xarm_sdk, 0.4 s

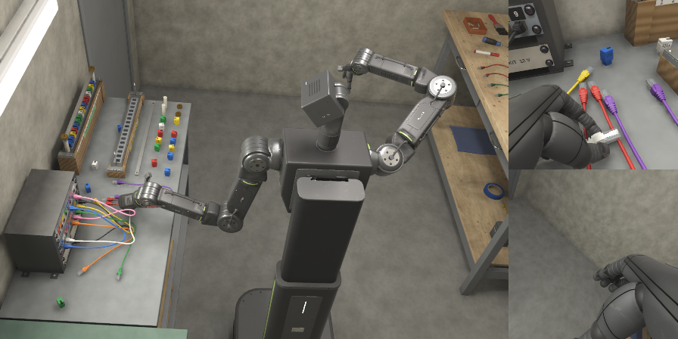R 544 -160 354, 0 0 -100, 100 0 0, 81, tips 13 -10 103, 18 89 104, 3 90 105, -11 90 102, -24 88 86. L 185 661 14, 54 1 -84, 15 -98 8, 3, tips 13 -28 105, 13 -51 106, 6 -37 57, -8 -34 51, -18 -34 47. Base. Camera -1159 343 1588, 70 -7 -71, -2 -100 8
right.set_servo_cartesian([543.9, -159.7, 353.9, -179.9, 0.0, 89.9])
right.set_gripper_position(850)
right.move_thumb(12.5, -10.3, 103.3)
right.move_index(17.8, 89.0, 104.3)
right.move_middle(3.3, 89.6, 105.3)
right.move_ring(-10.6, 89.9, 102.2)
right.move_little(-23.7, 87.8, 85.8)
left.set_servo_cartesian([185.0, 661.1, 14.5, 174.3, -32.0, 11.7])
left.set_gripper_position(35)
left.move_thumb(12.6, -28.0, 104.7)
left.move_index(13.0, -50.7, 105.6)
left.move_middle(5.5, -37.0, 57.5)
left.move_ring(-8.3, -34.3, 51.3)
left.move_little(-18.1, -33.7, 46.6)
base.move(0.0, 0.0, 0.0)

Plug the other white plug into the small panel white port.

right.set_servo_cartesian([544.8, -159.8, 353.5, -179.9, 0.1, 89.9])
left.set_servo_cartesian([186.2, 659.9, 13.7, 180.0, -32.3, 7.8])
left.set_gripper_position(6)
left.move_thumb(12.5, -33.5, 102.7)
left.move_index(13.8, -44.6, 103.9)
left.move_middle(5.5, -36.9, 57.3)
left.move_ring(-8.3, -34.4, 51.1)
left.move_little(-17.9, -33.7, 46.5)
base.move(0.1, -0.1, 0.0)
